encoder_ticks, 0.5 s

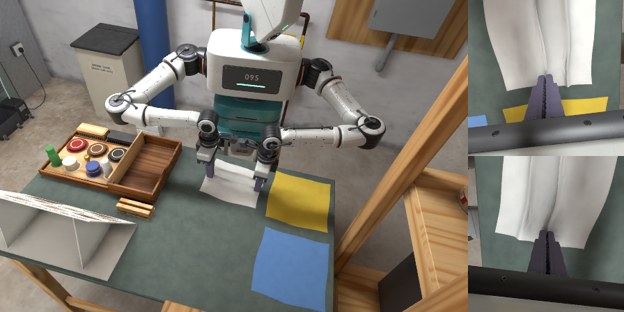R joints 74 39 -84 128 -103 92 8, 326 -115 17, 0 4 -100, 98 -18 0, 2. L joints 86 29 -95 115 84 -83 -15, 369 69 18, -1 -4 -100, -98 18 0, 3. Torso joints 344. Base. Camera 1053 -19 898, -69 -1 -73, -9 99 7
2888,2496,1089,3504,877,3094,2139,2,3025,2381,963,3353,3005,1107,1883,3,344,0,0,2048

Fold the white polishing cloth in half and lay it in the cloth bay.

2941,2489,1144,3511,964,3141,2168,4,3074,2378,1011,3356,3075,1055,1867,4,344,0,0,2048
